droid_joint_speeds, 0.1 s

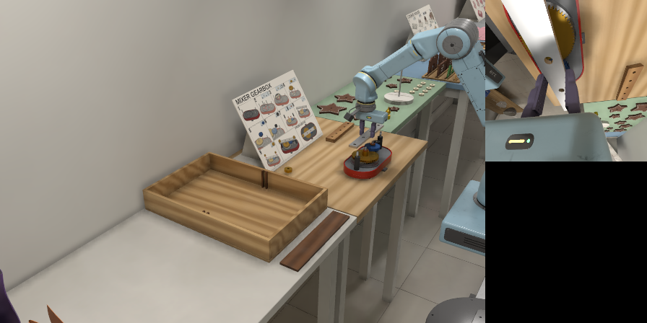R joints -20 26 -20 105 -5 59 69, 536 40 980, 0 0 -100, 100 1 0, 29. Torso joints 488. Base. Camera -121 1568 1702, 56 -70 -46, -79 -61 -4

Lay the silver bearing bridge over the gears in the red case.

[-0.03, -0.05, 0.00, 0.15, 0.04, -0.14, 0.05, 0.74, 0.001, 0.000, 0.000, 0.00]
